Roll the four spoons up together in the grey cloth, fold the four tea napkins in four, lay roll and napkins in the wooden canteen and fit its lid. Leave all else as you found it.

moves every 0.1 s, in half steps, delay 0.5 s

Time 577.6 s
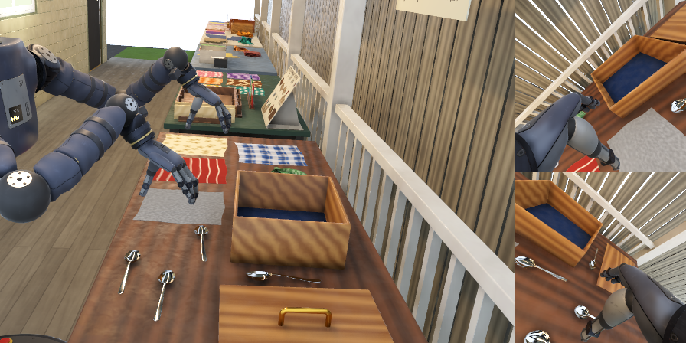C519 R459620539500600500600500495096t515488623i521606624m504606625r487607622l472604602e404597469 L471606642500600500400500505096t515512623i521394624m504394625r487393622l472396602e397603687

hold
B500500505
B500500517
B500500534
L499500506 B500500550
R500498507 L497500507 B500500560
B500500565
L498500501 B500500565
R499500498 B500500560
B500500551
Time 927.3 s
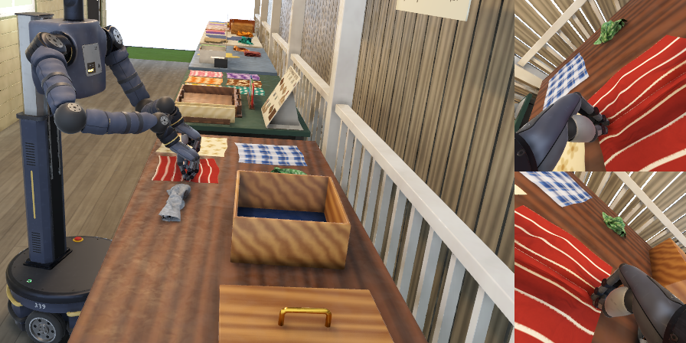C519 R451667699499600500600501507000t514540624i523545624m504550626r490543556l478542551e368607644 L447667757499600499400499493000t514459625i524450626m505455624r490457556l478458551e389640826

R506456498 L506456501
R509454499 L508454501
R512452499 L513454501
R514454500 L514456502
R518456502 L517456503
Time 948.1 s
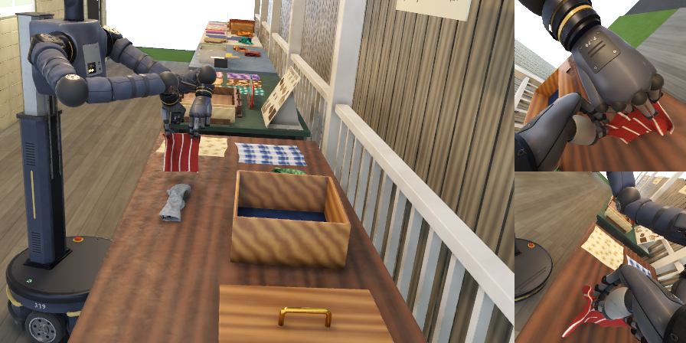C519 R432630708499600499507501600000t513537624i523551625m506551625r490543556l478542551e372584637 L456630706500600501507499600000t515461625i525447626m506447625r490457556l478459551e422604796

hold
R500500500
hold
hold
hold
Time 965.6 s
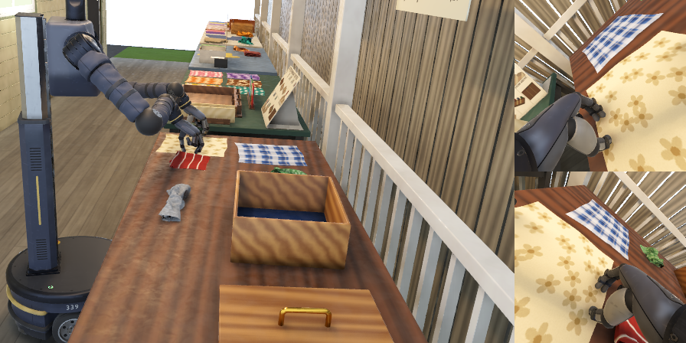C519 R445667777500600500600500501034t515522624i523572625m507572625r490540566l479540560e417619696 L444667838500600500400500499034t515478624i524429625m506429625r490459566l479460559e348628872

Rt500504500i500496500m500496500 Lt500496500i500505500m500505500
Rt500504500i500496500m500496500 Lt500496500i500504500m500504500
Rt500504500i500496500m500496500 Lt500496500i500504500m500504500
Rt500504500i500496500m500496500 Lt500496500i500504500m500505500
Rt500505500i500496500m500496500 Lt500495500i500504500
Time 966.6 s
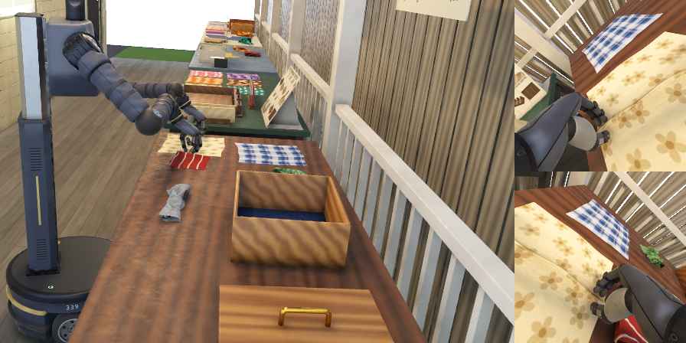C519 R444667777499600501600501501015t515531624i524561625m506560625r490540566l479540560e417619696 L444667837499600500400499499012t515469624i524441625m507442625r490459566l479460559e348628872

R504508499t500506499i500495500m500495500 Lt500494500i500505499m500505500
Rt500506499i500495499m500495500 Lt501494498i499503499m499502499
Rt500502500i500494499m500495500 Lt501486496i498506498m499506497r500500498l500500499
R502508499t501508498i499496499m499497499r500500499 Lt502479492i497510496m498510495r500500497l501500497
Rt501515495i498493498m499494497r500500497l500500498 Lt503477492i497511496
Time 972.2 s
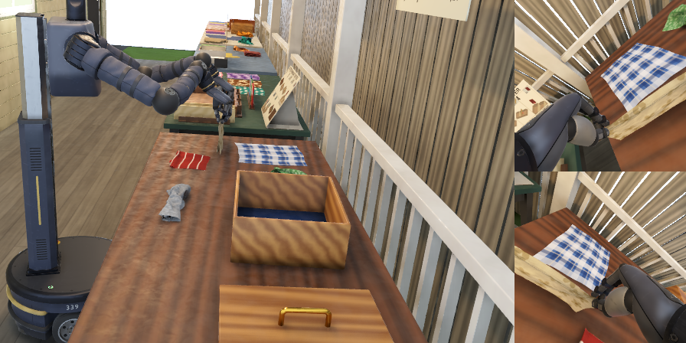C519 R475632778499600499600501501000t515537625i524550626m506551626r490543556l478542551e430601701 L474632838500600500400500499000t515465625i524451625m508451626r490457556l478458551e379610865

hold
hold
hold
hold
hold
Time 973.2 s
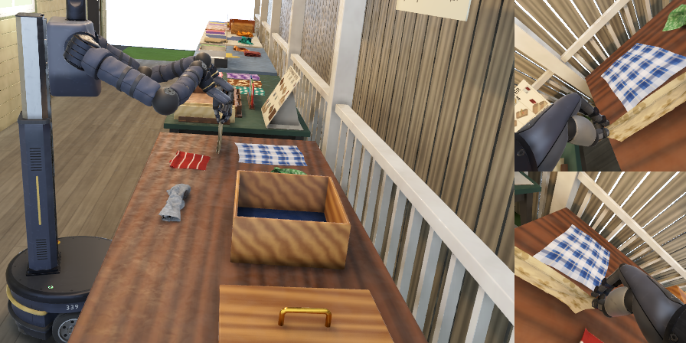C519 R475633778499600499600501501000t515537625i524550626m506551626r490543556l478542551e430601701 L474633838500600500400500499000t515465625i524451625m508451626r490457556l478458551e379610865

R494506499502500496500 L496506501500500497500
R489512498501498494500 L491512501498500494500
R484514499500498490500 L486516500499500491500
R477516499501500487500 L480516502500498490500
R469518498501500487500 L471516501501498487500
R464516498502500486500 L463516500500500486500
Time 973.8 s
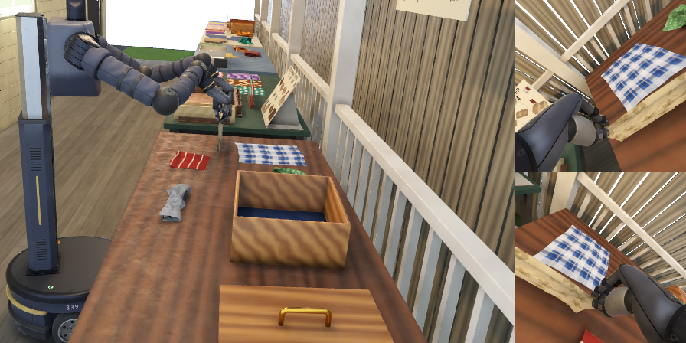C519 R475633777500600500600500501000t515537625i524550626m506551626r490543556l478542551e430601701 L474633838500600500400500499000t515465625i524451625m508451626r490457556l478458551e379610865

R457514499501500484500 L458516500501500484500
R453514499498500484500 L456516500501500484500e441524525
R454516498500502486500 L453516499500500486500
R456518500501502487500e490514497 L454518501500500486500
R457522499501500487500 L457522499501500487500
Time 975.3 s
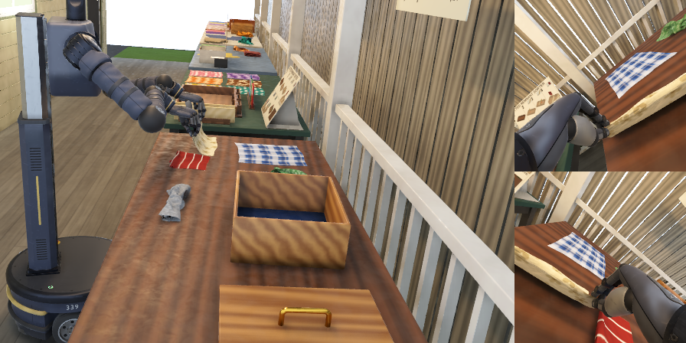C519 R447649777534594501594466501000t515537625i524550626m506551626r490543556l478542551e420617696 L446649838534594500406534499000t515465625i524451625m508451626r490457556l478458551e338629875

R463528500500500493500 L463528500500500490500
R466526497500500493500 L467526499500500493500
R470524499500500493500 L470522499501500494500
R476520500500500493500e474524501 L476520500501500494500
R480516500501500494500e472524498 L480516500499500496500
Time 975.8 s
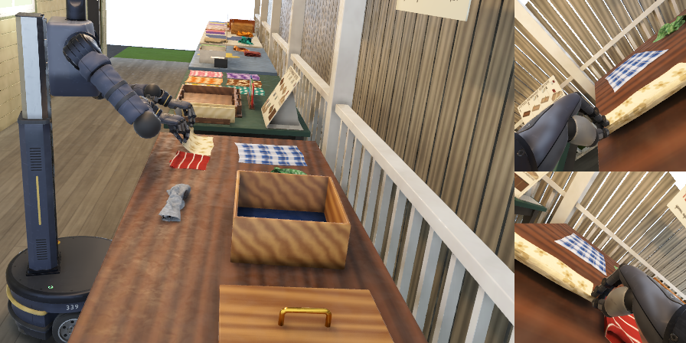C519 R436657777543590501590457501000t515537625i524550626m506551626r490543556l478542551e415622698 L436657838542591500409542499000t515465626i524451625m508451626r490457556l478458551e323632874

R484512499500500497500e478518496 L484512499499500496500
R489508498499500498500e482514498 L488508501
R494504499 L494506502
hold
hold
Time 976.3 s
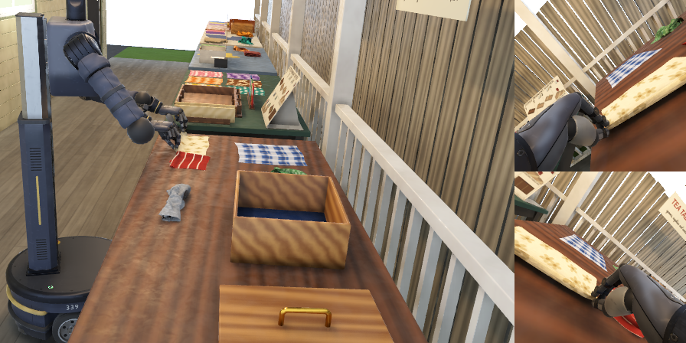C519 R428663777549587501587451501000t515537625i524550626m506551626r490543556l478542551e409629700 L428663837548588500412548499000t515465626i524451625m508451626r490457556l478458551e310633871

hold
Rt502519493i498492497m500492495r499500501l500500501 Lt502479493i498506498m497507496r500500501
Rt501508496i499500499m501500497r500498503 Lt501490496i499498500m498498498r500502503l500500502
Rt500496499i500510500m501510499r500499505l500499504 Lt500502498i501487501m499488499r500502507l501503505
Rt500491500i500509499m500513500r500498506l501498505 Lt500507499i501484501m500485500r500501505l501504506
Rt500489500i500514499m500513500 Lt500510500i500483500m500486500r500501503l501502506
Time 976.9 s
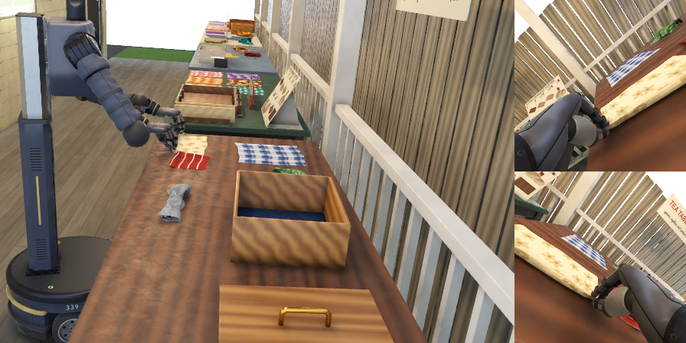C519 R426665777550587501587450501000t515537625i524550626m506551626r490543556l478542551e405632699 L426665838550587500413550499000t515465626i524452625m508451626r490457556l478458551e307634869

Rt500493500i500508500m500507500r500500502 Lt500507501i500492499m500493501r500500502
Rm500502500r500500502l500500502 Lt500502500m500498500r500500502
Rr500500502 Lr500500502l500500501
Rl500500502 Li500501500r500500502
Rt500501500r500500502 Lr500500502
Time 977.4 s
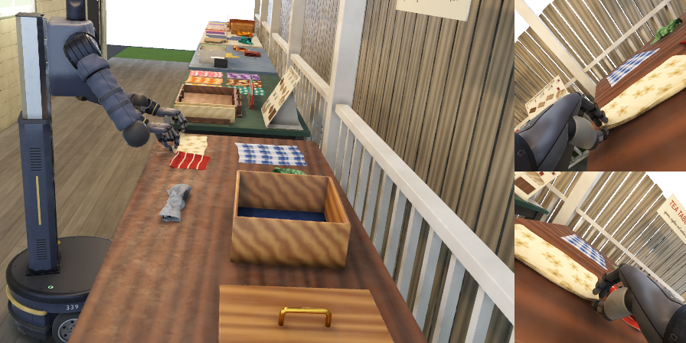C519 R426665777550587501587450501008t515535624i524557625m507559625r490541560l478541554e405632699 L426665838550587500413550499007t515465624i524443626m507442625r490459562l479461555e307634869

Rt500501500 Lr500500502
hold
Rl501499501
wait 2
R493496500e492506499 L494496499
R487490499500500503500e485510496 L487490499500498503500
R483484500500500507500e479514495 L482484498501500504500
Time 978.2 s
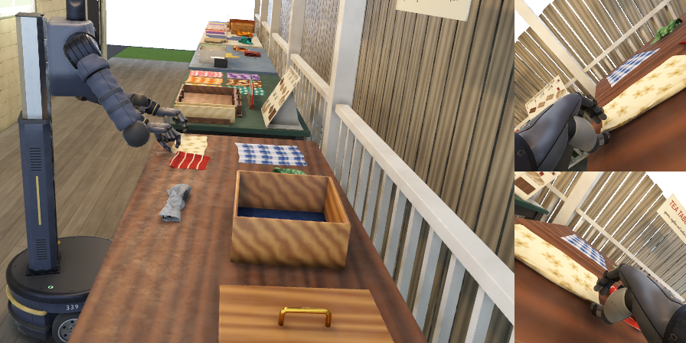C519 R426665777550587501587450501021t515529624i524565625m506565625r490541566l479539559e405632699 L426665838550587500413550499021t515471624i524435625m506435625r490460566l478461559e307634869

R483476500500498510500e475516493 L482478498501502509500
R487464499499494513500e480512490 L487466499500506514500e523464550
R493456500498490518500e487506489 L496456501500510517500e540454562
R500456500498486521500e495500489 L504452499501514522500
R504456502497482520500e509492489 L512454499504518522500
R505462504494476516500 L520462498504524519500
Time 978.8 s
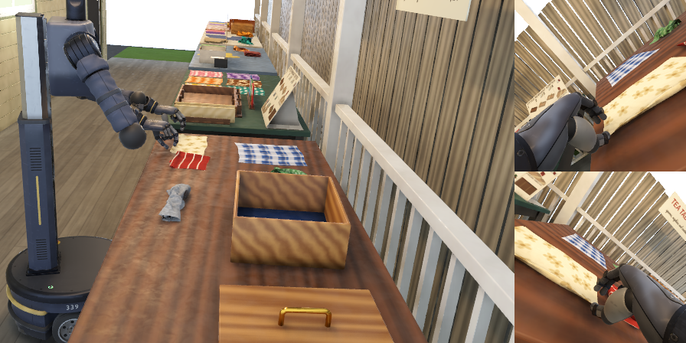C519 R423662777547588501588453501021t515529624i524565625m506565625r490541566l479539560e402634699 L423662837547588500412547499021t515471624i524435625m506435625r490460566l478461559e305632871

R506472505495472513500 L526472496504528517500
R509478506495470513500 L531478495505530514500
R509482506494470512500 L531480492505530511500
R510482507495470511500 L533482491505530511500
R510482507495470511500 L533482491504530512500
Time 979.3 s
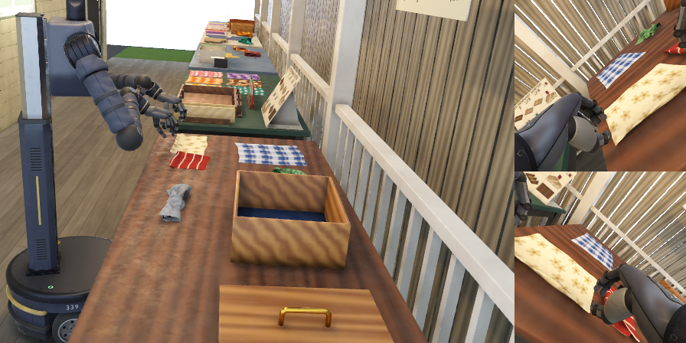C519 R422651777530595504594470515021t515529624i524565625m506565625r490541566l479539560e400635696 L423651837531595498406531512021t515471624i524436625m506435625r490460566l478461559e317621885

R507482507494470512500 L533482494504530512500
R507482507494470512500e530464483 L533482494505530511500
R510484507495468511500 L531482492505532511500
R510484507495470511500 L531482492505530511500
R507482507495472511500 L531484492504528509500
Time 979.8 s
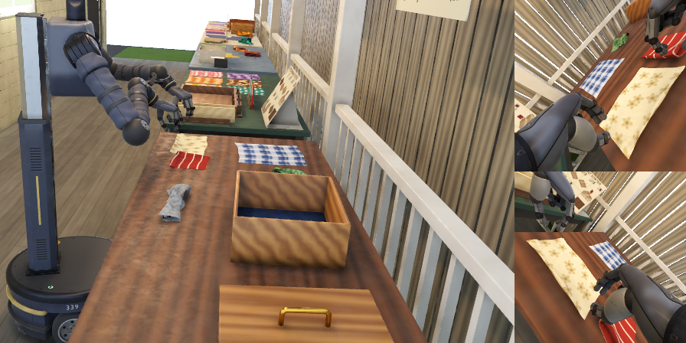C519 R424645779517598505589482543021t515529624i524565625m506565625r490541566l479539560e407628691 L431645835518598496410518540021t515471624i524436625m506435625r490460566l478461559e333612891

R507484507494474509500 L528486495504526509500
R506490505496480508500 L521488495503520508500
R504492502497486507500 L515490497503514505500
R501494502500492503500 L508494497502508503500
R500498500 L502498499
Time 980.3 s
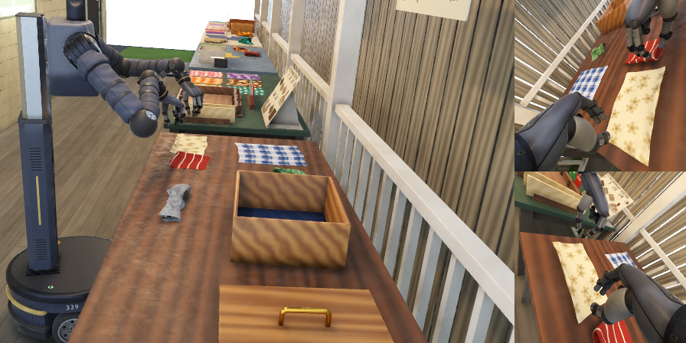C519 R426640781506600503574494567021t515529624i524565625m506565625r490541566l479539560e414619687 L439640833506600498424506565021t515471624i524436625m506435625r490460566l478461559e350607890

hold
hold
R500506507500490500500t500495500i500504500m500504500 L505504494499508498500t500505500i500495500m500496500
R502510513500478500500t500492500i500507500m500507500 L513510488500520500500t500507500i500493500m500493500
R504514517500470500500t500493500 L517514483500526500500i500493500
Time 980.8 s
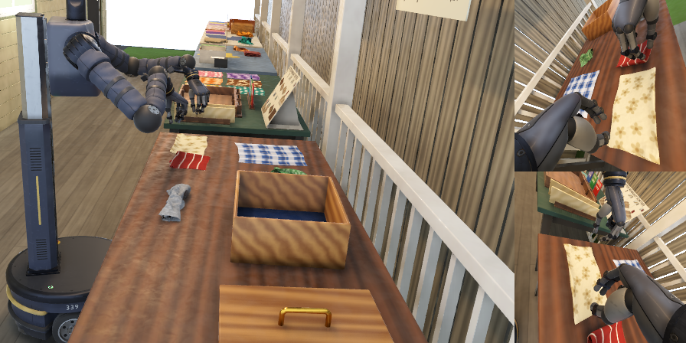C519 R427638782500600500563500577021t515529624i524565625m506565625r490541566l479539560e418614686 L444638832500600500435500576021t515471624i524436625m506435625r490460566l478461559e360604886

R506516518500466500500 L520516480500528500500
R504516519500466500500 L519516482500528500500
R504514522500466500500 L519516482500530500500
R504516522500464500500 L519516482500530500500
R504516522500464500500 L520516480500528500500
R505518524500466500500 L518518477502528499500
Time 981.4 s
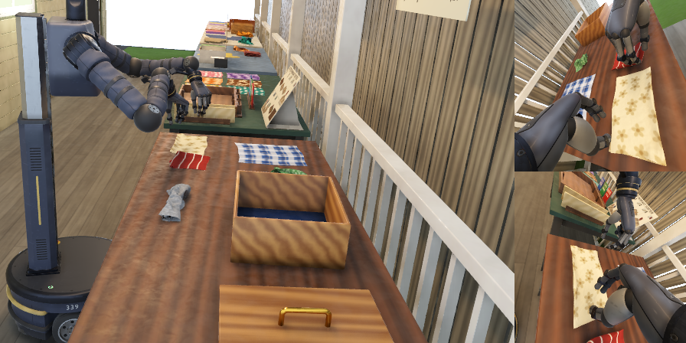C519 R427640785500600500551500586033t515523624i524571625m506571625r490541566l479539560e418613686 L446640830500600500445500583032t515477624i524429625m506429625r490460566l478461559e364605883

R503524528500470500500 L515524472502528499500
R502530533500476500500 L511530467500524500500
R502534540500482500500 L506534461500518500500
R503540545500488500500 L500540456502512499500
R503542545500494500500 L497542455502510499500
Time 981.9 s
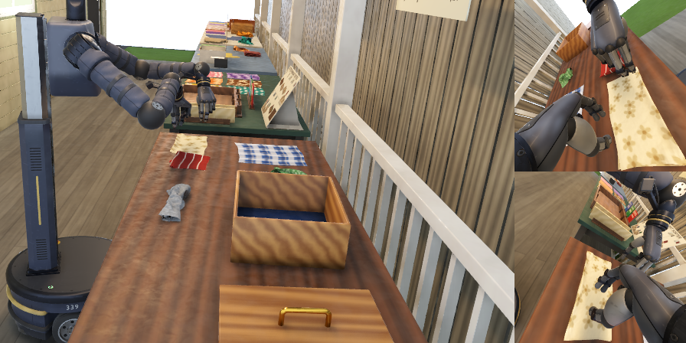C519 R428645791500600500520500598035t515522624i524572625m507572625r490541566l479539560e421611689 L452644825500600500470500595035t515478624i524428625m506428625r490460566l478461559e374605874

R501542536500496500500 L498540462500508500500
R501538526500496500500 L497540472500506500500
R502534516 L498536484
R500532507 L498530494
R498524501 L499524498
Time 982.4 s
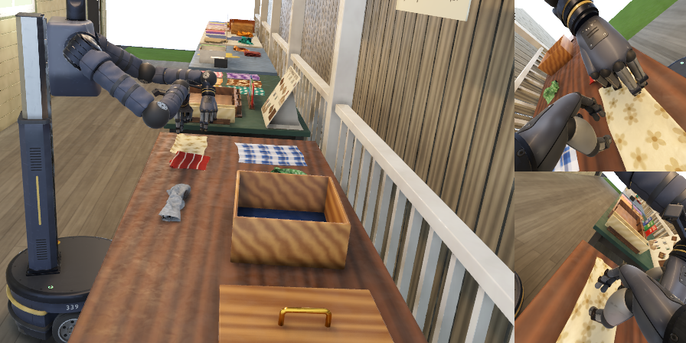C519 R429653801500600499498501600035t515522624i524572625m507572625r490541566l479539560e423613699 L454653815500600501490500600035t515478624i524428625m506428625r490460566l478461559e381607864

R499516498 L500516500
R500508500 L500508500
L500502500
hold
hold
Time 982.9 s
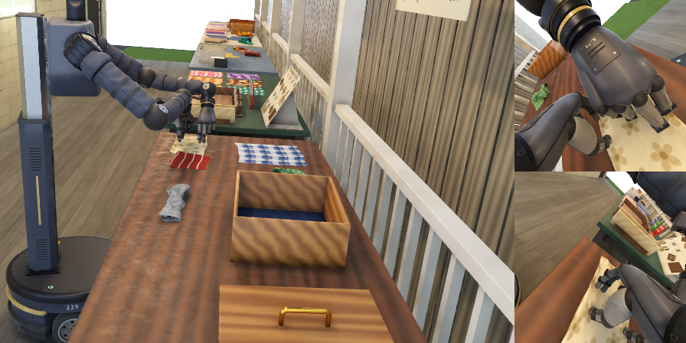C519 R430664807500600499496501600035t515522624i524572625m507572625r490541566l479539560e421617706 L454664808500600501495499600035t515478624i524428625m506428625r490460566l478461559e382611859

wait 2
R500502500 L500502500
R500504500 L500506500
R500506500 L500508500
R500506500 L500508500
R499506498 L500508500
R499506498 L498510501
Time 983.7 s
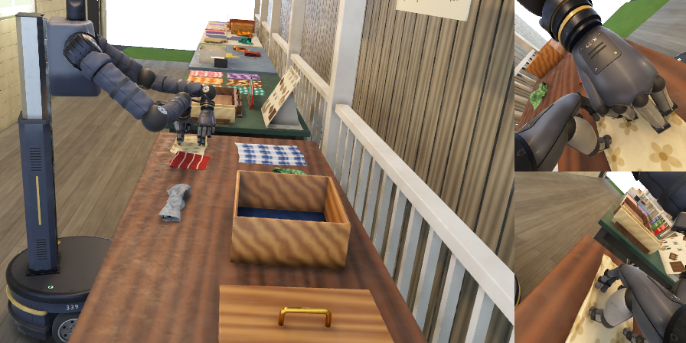C519 R430666807500600499496501600035t515522624i524572625m507572625r490541566l479539560e420618706 L454666808501600501495499600035t515478624i524428625m506428625r490460566l478461559e382612858

hold
L500508503
hold
hold
Rt500506500i500496500m500495500 Lt500495500i500504500m500504500
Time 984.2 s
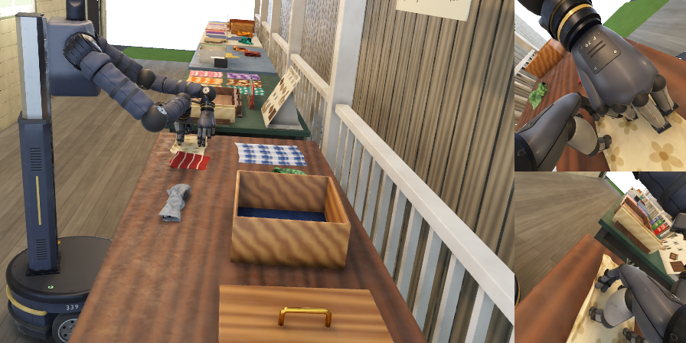C519 R430667807500600499496501600035t515522624i524572625m506572625r490541566l479539560e420619706 L454667808501600500495500600034t515478624i524428625m506429625r490460566l478461559e382612857

hold
R502506499i500496500m500495500 Lt500495500m500504500
Rt500504500i500496500m500495500 Lt500496500i500504500m500504500
Rt500504500i500496500m500495500 Lt500496500i500504500m500504500
Rt500504500i500496500m500495500 Lt500496500i500504500m500504500
Rt500505500i500496500m500495500 Lt500496500i500504500m500504500
Rt500505500i500496500m500495500 Lt500496500i500504500m500504500
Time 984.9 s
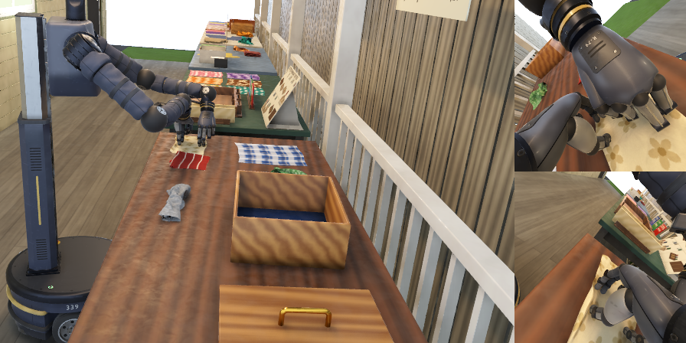C519 R430667807500600499496501600027t515526624i524568625m506568625r490541566l479539560e420619706 L454667808501600500495500600028t515475624i524431625m506432625r490460566l478461559e382612857

Rt500505500i500495500m500495500 Lt500496500i500504500m500504500
Rt500506500i500495500m500495500 Lt500495500i500504500m500504500
Rt500506500i500495500m500495500 Lt500495500i500504500m500504500
Rt500507500i500495500m500494500 L501506502t500495500i500504501m500504501
Rt500508499i500494500m500494500 Lt500494499i500504500m500504500
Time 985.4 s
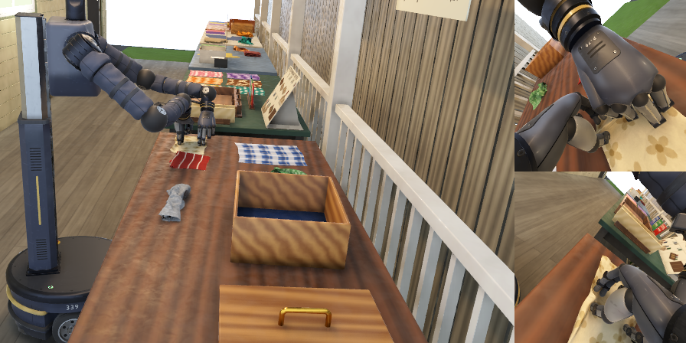C519 R430667807500600499496501600018t515530625i524564625m506561625r490541566l479539560e420619706 L454667808501600500495500600019t515470624i524436625m506437625r490460566l478461559e382612857

Rt500509499i500494500m500494500 L500508503t500494500i500505500m500505500
R500506500t500504499i500494500m500494500 Li500506500m500506500
Ri500493499m500494499 Lt499495500i500506500
Ri500493498 Lt499499499i500507499m499501499
Rt501513496i499495498m499496497 Lt499496499i499507498m499502499
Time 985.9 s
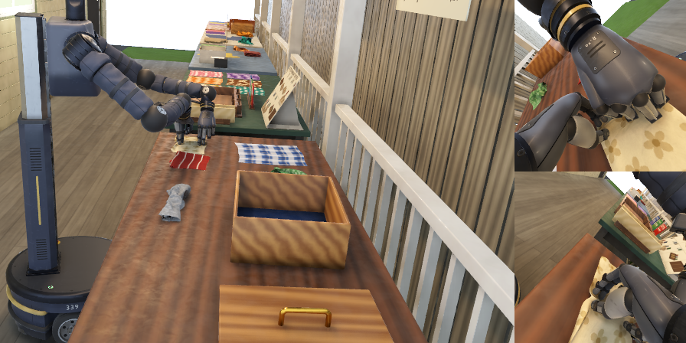C519 R430667807500600499496501600008t515534626i524558626m507555626r490541566l479539560e420619706 L454667808501600500495500600009t515466625i524441625m507442625r490460566l478461559e382612857

Rt501520494i497494497m499494496r500500497l500500498 Lt500488497m499506498r500500499
Rt502525491i496492496m498491494 Lt501481494i497507497m499510496r500500497l501499498
R500508500t502524492r500500497l501500497 Lt502477492i497509496m499512495
Rr500500497l501501497 Li497510496r500500497l501499497
Rm500490495r500500497 Lr500500497
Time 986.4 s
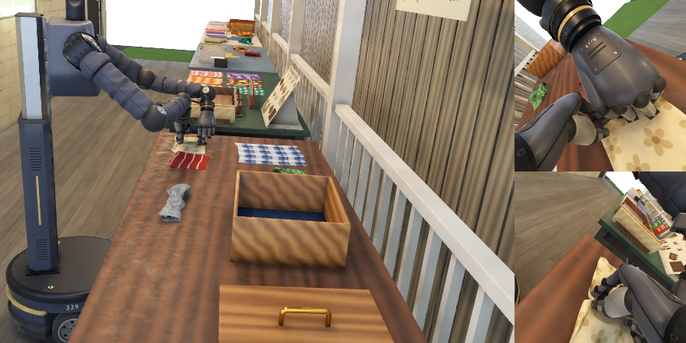C519 R430667807500600499496501600000t515535626i525551626m507549626r490541566l479539560e420619706 L454667808501600500495500600003t515464626i525447626m507445626r490460566l478461559e382612857

Rl500500498 Ll500500498
Rr500500497l500500498 Lr500500497l500500498
R500506500l500500498 Ll500500498
Rr500501497l500501498 Lr500500497l500499498
Rl500501498 Ll500499498
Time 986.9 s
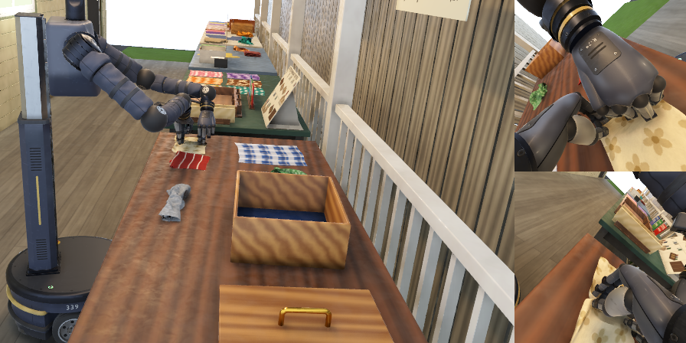C519 R430667807500600499496501600000t514537626i523552626m505549625r490541562l479539556e420619706 L454667808501600500495500600001t515462625i524447626m506446626r490459563l479460557e382612857

R500508500 L501510504r500499497l500499498
Rr499501498l500501499 Ll500499498
Rl500501499
Lr499499499
Rr500501499
Lr500499499
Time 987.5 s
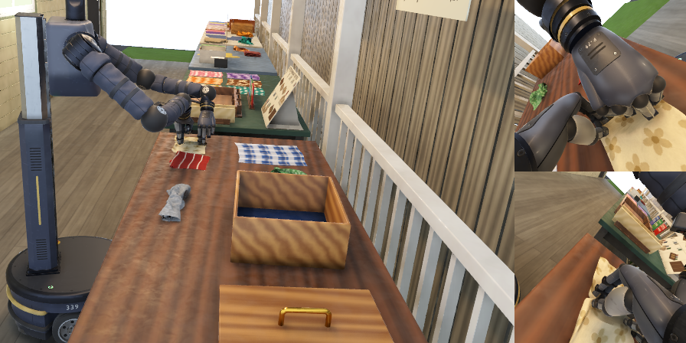C519 R430667807500600499496501600000t515537626i523552626m506548625r490541558l479540552e420619706 L454667808501600500495500600001t515462625i524447626m506446626r490460559l479459553e382612857

Lr500499499
hold
hold
Lr500499500
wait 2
R500500500 L501502504
R500492500 L501494504
R500482500 L502486503501500502500
R500474500 L501476502
R499466498 L499466498
R499462498 L500460500501500502500
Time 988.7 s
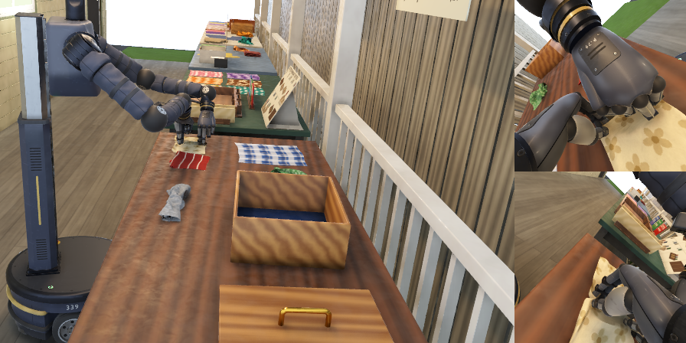C519 R430667807500600499496501600000t515537626i523552626m506548625r490543556l478542551e420619706 L454667808501600500495500600001t515462625i524447626m506446626r490457556l478458551e382612857

R500456503 L502456503
R502452506 L503452505503500500500
R501450509503498500500 L503450508
R500450510 L501450512503500500500
R502450513504500502500 L503450515506500501500
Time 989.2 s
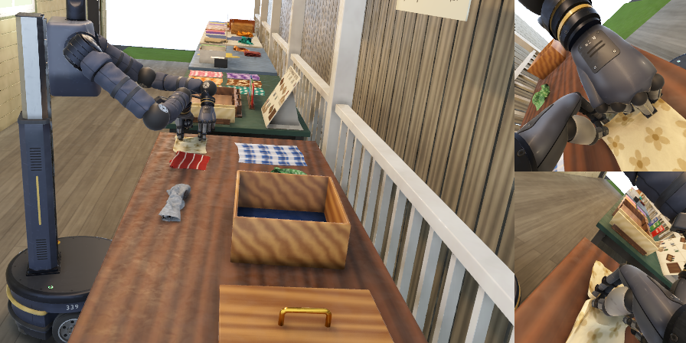C519 R430660807500600499496501600000t515537626i523551625m506549626r490543556l478542551e422617705 L454661808500600501495499600000t515461625i524447626m506446626r490457556l478458551e382611859

R504450517506500501500 L504450517506500501500
R504452519506500501500 L506452518506500501500
R504454522507500500500 L504454519506500501500
R506460525510500500500 L506458525510500500500
R506464533513500501500 L508464531516500501500
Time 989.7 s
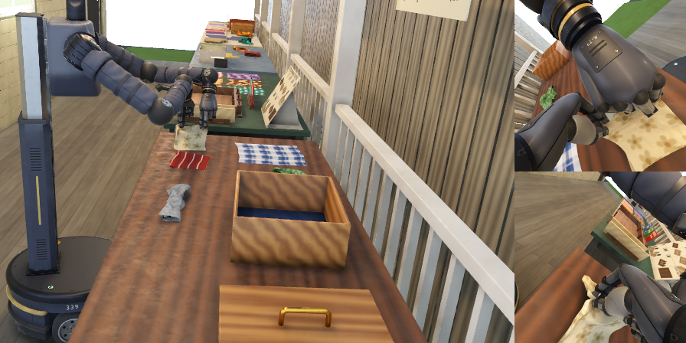C519 R430647809500600501495499600000t515537626i523551625m506549626r490543556l478542551e425612707 L454647811500600504495496600000t515461625i524447626m506447626r490457556l478458551e384605862

R508472539518500502500 L508474539518500502500
R507484544521500502500 L509482543520500500500e509464509
R507494547523500501500 L508492546523500501500
R507500547524500500500 L507498547524500503500
R505504545526500501500 L505504545524500503500
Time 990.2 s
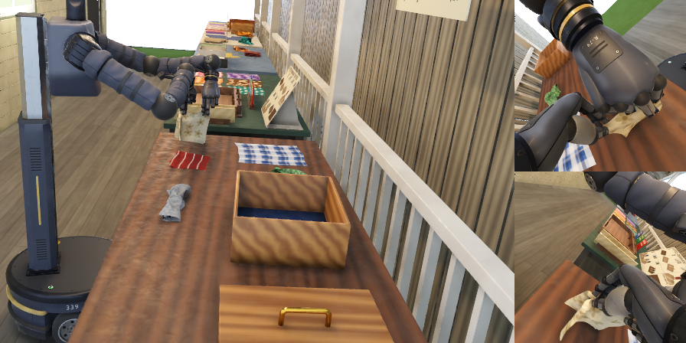C519 R432634816499600508495492600000t515537626i523551625m506549626r490543556l478542551e428608711 L456634817499599512495488599000t515461625i524447626m506447626r490457556l478458551e387598864

R507504541524502503500 L509504543523502501500
R505506538520502500500 L507504537520502500500
R504506534517500500500 L506502533519500499500
R503502528516500501500 L504502529516500501500
R504502522513500501500 L502502523513500501500
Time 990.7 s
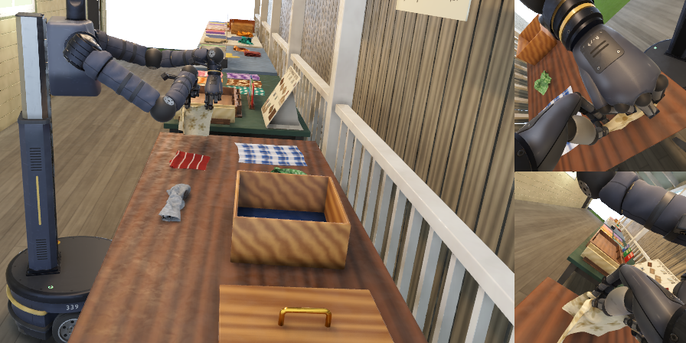C519 R434631829498596529495471596000t515538626i523551625m506549626r490543556l478542551e425612717 L458631830498595532495468595000t515462625i524447626m506447626r490457556l478458551e389590865

R502502516510500500500 L502502516510500500500
R501502512507500500500 L504500512507500500500
L502500506
hold
hold
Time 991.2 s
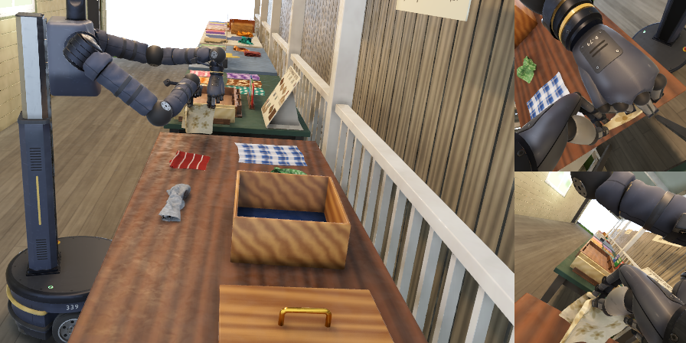C519 R435632839497589545496455589000t515538626i523551625m506549626r490543556l478542551e421617721 L460632841497588548496452588000t515462625i524447626m506447626r490457556l478458551e391586865

hold
hold
hold
hold
R499504496 L499506496
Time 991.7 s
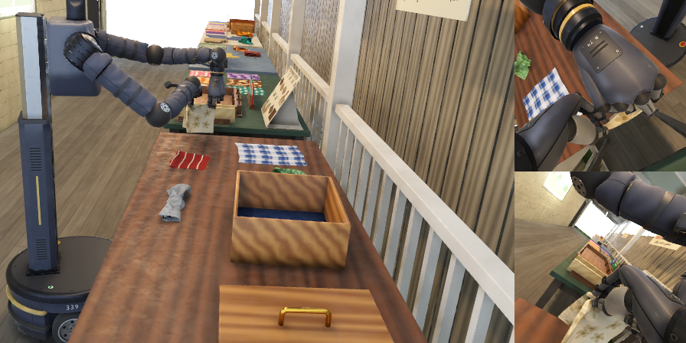C519 R436632842497587549496451587000t515538626i523551625m506549626r490543556l478542551e420619723 L460632843497586551496448586000t515462625i524447626m506447626r490457556l478458551e391585865

R500510490503500500500 L499512488503500500500
R500518486 L500516483
R502522482503500500500 L500520480503500500500
R499526478504500499500 L501526477503500500500
R500528476506502501500 L500530473504500499500
R501526470506502501500 L499528468
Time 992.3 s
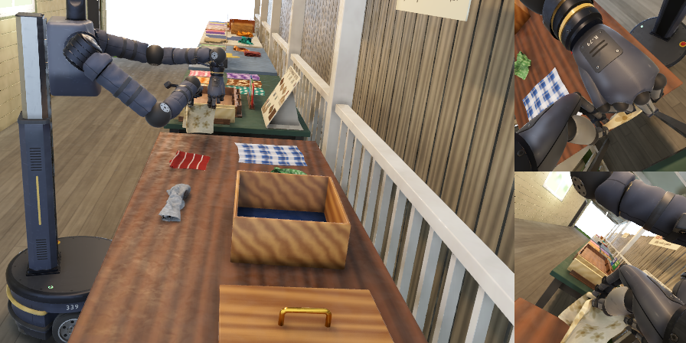C519 R436633841497587549496451587000t515538626i523551625m506549626r490543556l478542551e420619722 L460633843497586551496449586000t515462625i524447626m506447626r490457556l478458551e391586865

R500524466 L502522464502500499500
R502518462 L502514462502500499500
R501508460e498500460 L500508458
R501504457e499498457 L501504457
R501502457e495498459 L501504457
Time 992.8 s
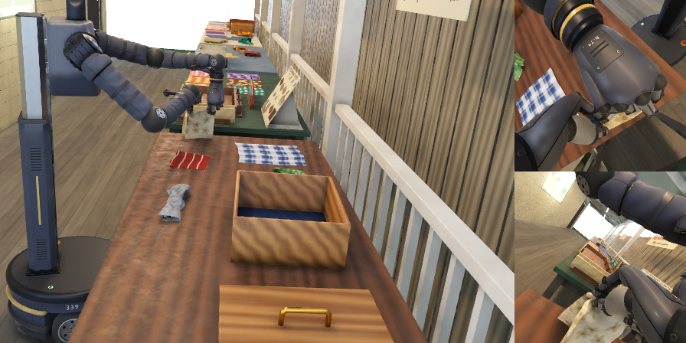C519 R436639836498585552496448585000t515538626i523551625m506549626r490543556l478542551e417623716 L460639837497584554496446584000t515462625i524447626m506447626r490457556l478458551e392589861

R501502457e494498460 L501502457
R501502457 L503502456
R501504457 L502502459
R501504460 L502502459
R502502464 L502502464
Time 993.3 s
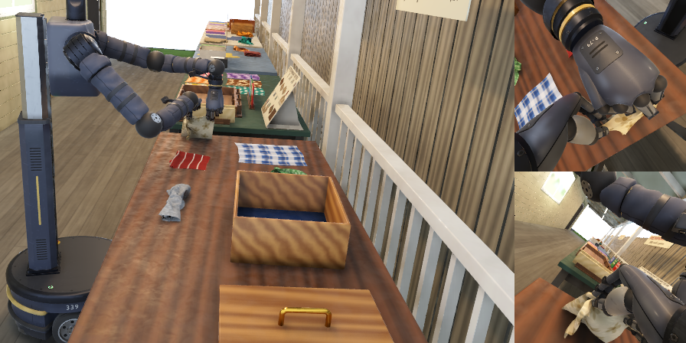C519 R436643825498585553497447585000t515538626i523551625m506549626r490543556l478542551e415625705 L460643826497583555496445583000t515462625i524447626m506447626r490457556l478458551e394591855

R502502469 L502502469
R501502474 L501502474
R500502480 L500502480
L499500488
R499500498
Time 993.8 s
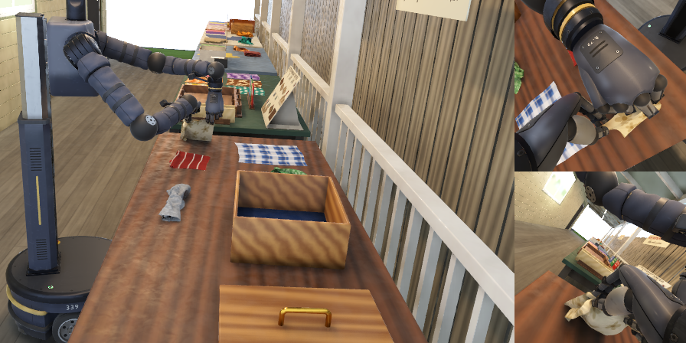C519 R437644813498585553497447585000t515538626i523551625m506549626r490543556l478542551e412624694 L461644814497583555496445583000t515462625i524447626m506447626r490457556l478458551e397591847

hold
hold
R500502493 L501502492
R500506483502498499500 L501504484
R501508474 L500508476e507492485
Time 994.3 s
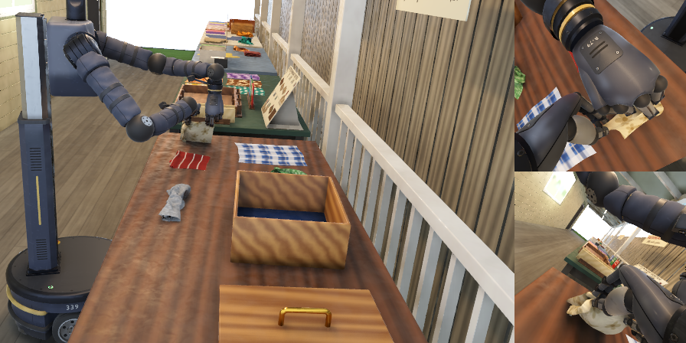C519 R437644807498585553497447585000t515538626i523551625m506549626r490543556l478542551e411623689 L461644808497583555496445583000t515462625i524447626m506447626r490457556l478458551e398592843

R502510469 L501510470e509488481
R501514467 L503512466e510488476
R502520464 L502518464e509488474
R502522464 L503522466e507492473
R502528464498500501500 L501526467497500500500e506502471
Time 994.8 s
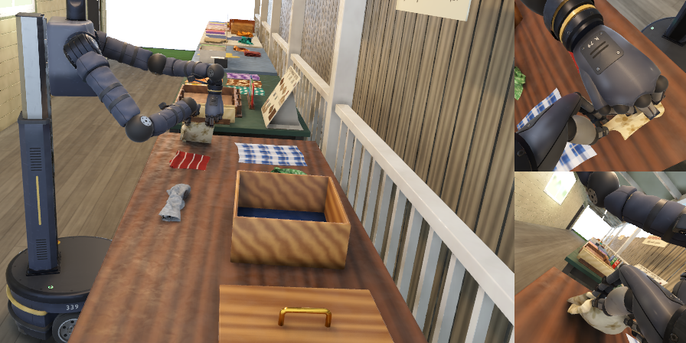C519 R437645806498584554496446584000t515538626i523551625m506549626r490543556l478542551e410624688 L461645806497583555496445583000t515462625i524447626m506447626r490457556l478458551e399592842

R501530467 L501528467
R502528469497500500500 L502530469
R501530470 L501530470497500500500
R501530470 L501528470
R501528470498500501500 L501528470
